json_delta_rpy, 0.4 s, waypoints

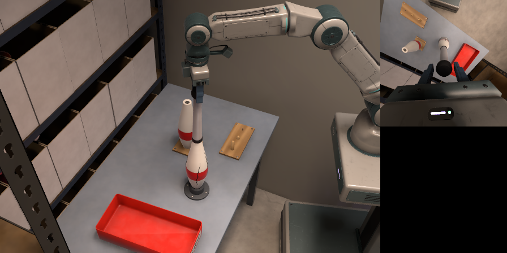R 656 104 497, -1 0 -100, -33 94 0, 50. Base. Camera 531 1066 1325, 11 -70 -71, -99 -15 -1

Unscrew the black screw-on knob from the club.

{"arm": {"position": {"x": 0.0, "y": 0.6, "z": 0.8}, "rotation": {"roll": 0.0, "pitch": 0.1, "yaw": -8.3}}, "base": {"forward": 0.1, "left": 0.0, "turn_left": 0.0}}
